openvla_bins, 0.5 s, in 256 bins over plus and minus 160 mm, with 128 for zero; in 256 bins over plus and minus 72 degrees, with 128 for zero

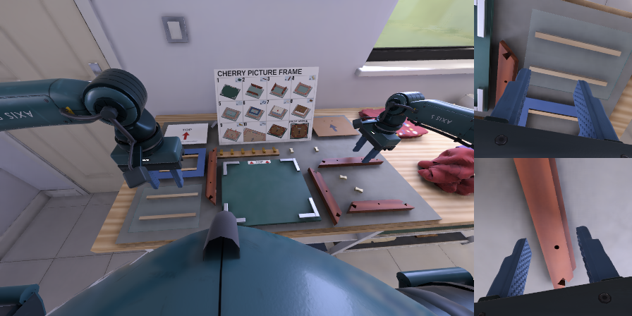R 476 -14 604, 1 67 74, -7 -74 67, 49. L -164 58 374, 0 68 74, -100 5 -4, 46. Base. Head -4 48. Camera 1320, 0 -67 -74

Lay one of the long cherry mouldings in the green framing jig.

105 133 128 128 128 128 113 128 128 128 128 128 128 107 128 128 128 128 128
